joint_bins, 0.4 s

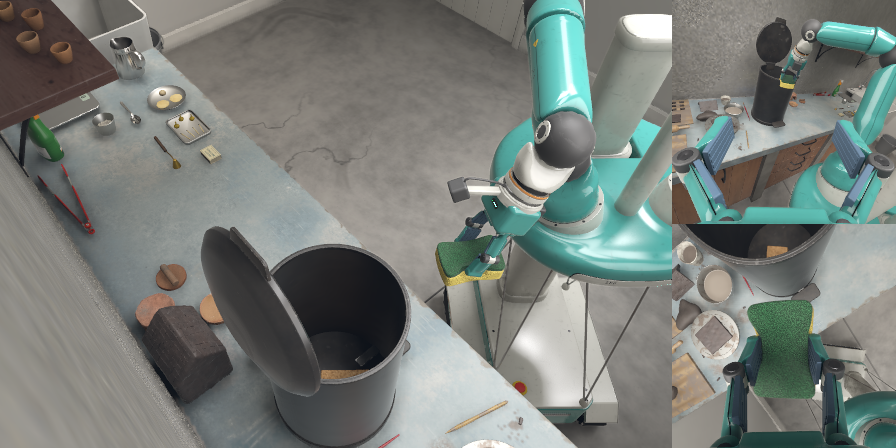R joints 10 -7 103 -41 72 -100, 361 -444 401, 12 -36 -93, -99 -14 -7, 46. L joints 9 -7 115 67 85 84, 356 102 547, 10 -99 -7, -96 -12 24, 96. Torso joints 593. Camera 837 -645 1094, -61 -1 -79, 0 100 -1

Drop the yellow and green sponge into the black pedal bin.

172 148 73 152 118 28 117 128 128 128 128 128 128 255 128
